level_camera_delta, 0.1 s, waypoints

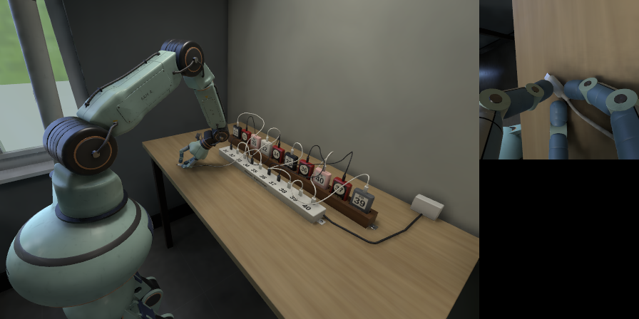R -246 539 945, -70 71 11, 70 71 -11, 14, tips 0 -15 147, 13 7 146, -13 7 146. Base. Camera 556, 2 48 88, 100 -3 0

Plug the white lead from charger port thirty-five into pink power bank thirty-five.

R498504500500500500503t500500500i500504502m499504501 B500500500
